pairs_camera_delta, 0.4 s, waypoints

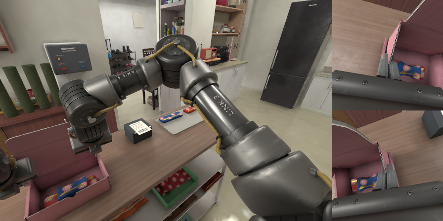R -266 140 544, -33 51 80, 82 -26 50, 2. L -425 211 433, -36 49 79, 79 -29 54, 2. Base. Head -38 28. Camera 1393, 0 -88 -47

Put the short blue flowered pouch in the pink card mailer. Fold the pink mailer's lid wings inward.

R: position x=+17 y=+37 z=-4 rotation rx=+17.1 ry=-6.6 rz=+9.8 grip=-2 | L: position x=+12 y=+38 z=-1 rotation rx=+16.0 ry=-4.8 rz=+11.6 grip=-2 | base forward=+0 left=+0 turn_left=+0.0
